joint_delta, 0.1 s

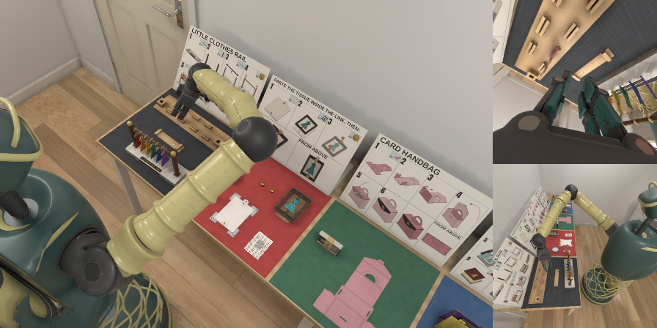R joints 125 26 52 100 -36 -54 117, 716 22 147, -14 40 -91, -95 -31 1, 24. Torso joints 530. Base. Camera -83 -691 1310, 51 26 -82, 50 -86 4

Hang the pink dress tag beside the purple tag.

R525472462495503575633500 B500500500
